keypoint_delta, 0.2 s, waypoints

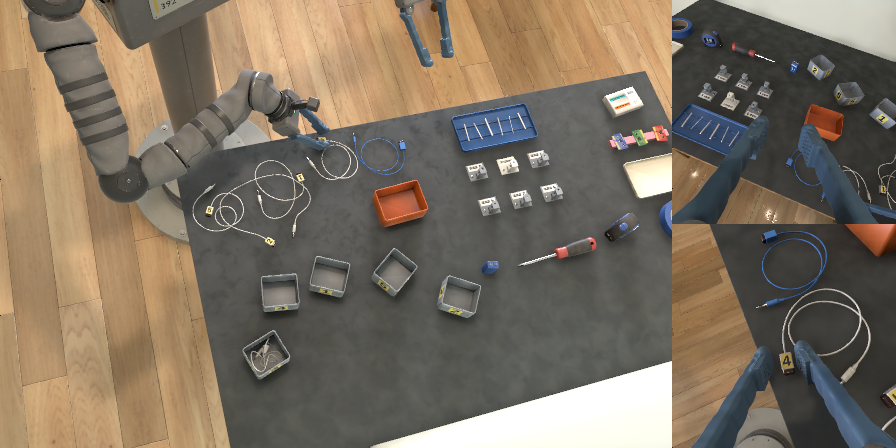R 108 1407 748, 64 77 -2, -2 0 -100, 26. L 331 1129 809, 39 61 -69, -87 0 -49, 36. Camera 2226, 10 93 35, 99 -10 0

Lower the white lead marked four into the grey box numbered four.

R502503500499500490499501510 L501500500499501501499501501
